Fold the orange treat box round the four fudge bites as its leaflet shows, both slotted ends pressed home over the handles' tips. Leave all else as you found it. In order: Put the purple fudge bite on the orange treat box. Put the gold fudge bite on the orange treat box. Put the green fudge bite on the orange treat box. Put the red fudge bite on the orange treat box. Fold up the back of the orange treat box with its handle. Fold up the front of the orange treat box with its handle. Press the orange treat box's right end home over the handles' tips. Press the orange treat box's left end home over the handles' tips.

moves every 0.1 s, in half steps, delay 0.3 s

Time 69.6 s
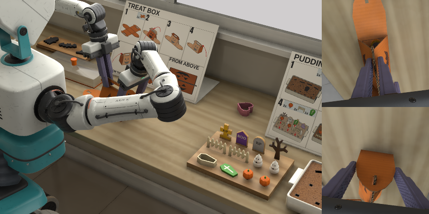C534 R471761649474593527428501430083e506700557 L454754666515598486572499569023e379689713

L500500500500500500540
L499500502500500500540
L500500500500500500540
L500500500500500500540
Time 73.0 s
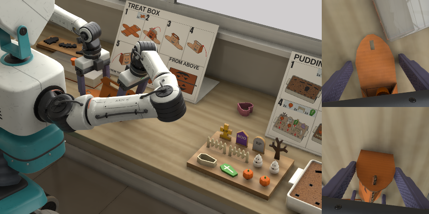C534 R471761649474593528428501430083e506700557 L439775682500600500572500569100e374695719

hold
hold
hold
hold
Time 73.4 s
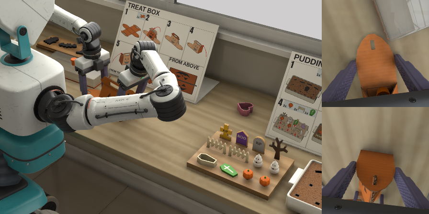C534 R471761649474593527428501430083e506700557 L439775682500600500572500569083e374695719

L500500500
L500492500
L503484500
R500502500500500500500 L504478498
L507472493496500495500
L510468490491500491508
L514468488488500489500
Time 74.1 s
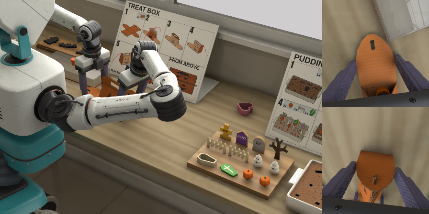C534 R471761648474593527428500430083e506700557 L439773682500600500572500569084e374694718

L517468483488498489500
L521472478487498488500
L523476477487500488500
L522482479488500489500
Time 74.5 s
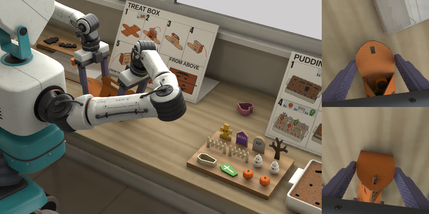C534 R471761648475593527428500430083e506700557 L441767680505600495572500569084e372693719

L522488479490500490500
L520494480490498490500
L517496483491498491500e497498500
L514498488e504498498
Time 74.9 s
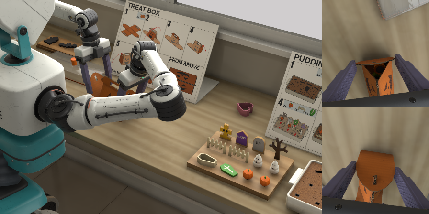C534 R471761649474593527428500430083e506700557 L445762675514598486572500569084e370694720

L513500489e511500495
L510502490
L507502493
L506502495
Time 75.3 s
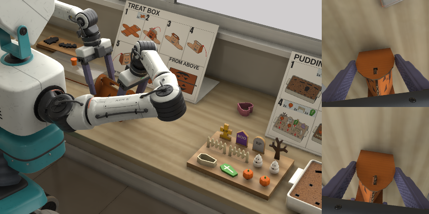C534 R471761649474593527428501430083e506700557 L449761672518597482572500570084e370694720

L505502496
hold
hold
R499502502500500503522 L504502498498500499522
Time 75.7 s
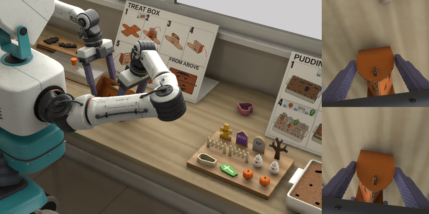C534 R471761648475593527428501430083e506700557 L450761671518597482571500570084e372694719

hold
hold
R497502500500500500500
R499500502
hold
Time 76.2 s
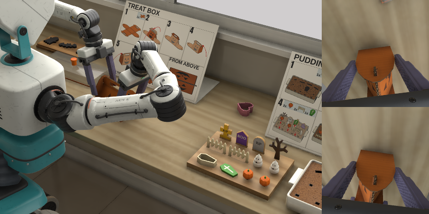C534 R471761648474593527428500430086e506700557 L450761671518597482571500570089e372694719

R503486500 L496486502
R506464495 L494464505
R507440490 L491442509
R511426488 L489426512
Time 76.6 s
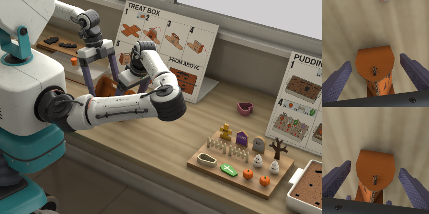C534 R471761649474593527428500430105e506700557 L450761671518597481571500570105e372694719

R514420488 L486420512
R512420487e490474493 L488420513
R508432489e491474496 L490430510
R506448492 L493448507
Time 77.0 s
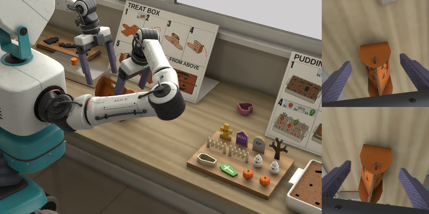C534 R473750647474593527428501430105e505697555 L449750672518597481571500570105e369690719

R505468496 L495468504
L498488503
R500498500
hold
